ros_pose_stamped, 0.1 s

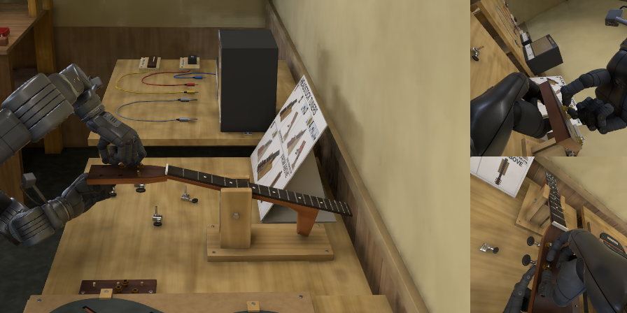R 506 45 194, 0 0 -100, 88 -48 0, 7, tips 17 31 106, 21 63 108, 6 43 72, -10 41 63, -22 39 57. L 497 52 172, 94 -19 29, -20 -98 0, 6, tips 15 -31 124, 16 -60 125, 7 -45 63, -10 -43 56, -22 -42 51. Base. Camera 295 -1468 865, 28 88 -39, 96 -30 2
right_pose: {position: {x: 0.5059, y: 0.0455, z: 0.1939}, orientation: {x: 0.860, y: 0.510, z: -0.001, w: 0.000}}
right_gripper: {position: 0.0069}
right_thumb: {thumb_x: 0.0169, thumb_y: 0.0311, thumb_z: 0.1065}
right_index: {index_x: 0.0206, index_y: 0.0627, index_z: 0.1078}
right_middle: {middle_x: 0.0062, middle_y: 0.0433, middle_z: 0.0716}
right_ring: {ring_x: -0.0097, ring_y: 0.0407, ring_z: 0.0632}
right_little: {little_x: -0.0216, little_y: 0.0394, little_z: 0.0566}
left_pose: {position: {x: 0.4975, y: 0.0524, z: 0.1722}, orientation: {x: 0.595, y: -0.058, z: 0.798, w: 0.080}}
left_gripper: {position: 0.0061}
left_thumb: {thumb_x: 0.0147, thumb_y: -0.0312, thumb_z: 0.1244}
left_index: {index_x: 0.0156, index_y: -0.0595, index_z: 0.1255}
left_middle: {middle_x: 0.0066, middle_y: -0.0449, middle_z: 0.0631}
left_ring: {ring_x: -0.0105, ring_y: -0.0428, ring_z: 0.0557}
left_little: {little_x: -0.0220, little_y: -0.0421, little_z: 0.0508}
base: {forward: 0.0000, left: 0.0000, turn_left: 0.000}

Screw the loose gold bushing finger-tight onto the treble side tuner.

right_pose: {position: {x: 0.5076, y: 0.0456, z: 0.1940}, orientation: {x: 0.692, y: 0.722, z: -0.002, w: 0.001}}
right_thumb: {thumb_x: 0.0170, thumb_y: 0.0312, thumb_z: 0.1065}
right_index: {index_x: 0.0195, index_y: 0.0624, index_z: 0.1079}
right_middle: {middle_x: 0.0062, middle_y: 0.0433, middle_z: 0.0736}
right_ring: {ring_x: -0.0097, ring_y: 0.0405, ring_z: 0.0650}
right_little: {little_x: -0.0213, little_y: 0.0393, little_z: 0.0582}
left_pose: {position: {x: 0.4981, y: 0.0528, z: 0.1722}, orientation: {x: 0.594, y: -0.057, z: 0.798, w: 0.080}}
left_gripper: {position: 0.0071}
left_thumb: {thumb_x: 0.0152, thumb_y: -0.0308, thumb_z: 0.1241}
left_index: {index_x: 0.0156, index_y: -0.0615, index_z: 0.1255}
left_middle: {middle_x: 0.0066, middle_y: -0.0449, middle_z: 0.0632}
left_ring: {ring_x: -0.0107, ring_y: -0.0431, ring_z: 0.0556}
left_little: {little_x: -0.0214, little_y: -0.0413, little_z: 0.0513}
